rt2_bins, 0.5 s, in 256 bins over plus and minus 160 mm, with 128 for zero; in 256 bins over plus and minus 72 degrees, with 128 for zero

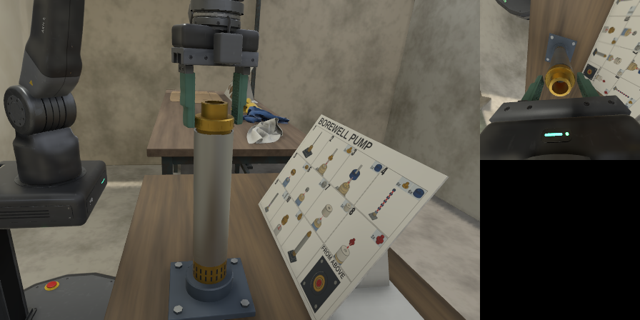R 451 -393 1036, 0 0 -100, 94 35 0, 67. Base. Camera 406 -839 1129, 18 92 -33, 98 -17 6

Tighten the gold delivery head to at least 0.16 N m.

0 128 127 128 128 128 228 100 128 128 128
